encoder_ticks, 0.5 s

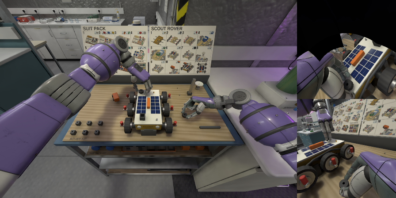R joints 52 47 -26 86 101 -65 -11, 499 -188 888, -30 61 -74, 87 48 5, 11, tips 15 29 124, 15 64 126, 7 45 63, -10 43 55. L joints 99 9 -51 40 88 -96 -84, 594 38 960, 1 0 -100, 35 94 1, 35, tips 15 -22 125, 23 -72 125, 7 -72 126, -10 -40 66. Torso joints 436. Base. Head 0 45. Camera 166 0 1322, 71 0 -70, 0 -100 0
2641,2586,1753,3023,3200,1311,1922,11,15,29,124,15,64,126,7,45,63,-10,43,55,3177,2148,1466,2499,3053,961,1095,35,15,-22,125,23,-72,125,7,-72,126,-10,-40,66,436,0,0,2048,2049,2556

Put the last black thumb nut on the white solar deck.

2642,2551,1751,2949,3227,1288,1884,0,15,38,122,16,55,123,7,45,64,-10,42,56,3177,2148,1466,2498,3053,960,1095,35,15,-22,125,23,-72,125,7,-72,126,-10,-40,66,436,0,0,2048,2049,2556
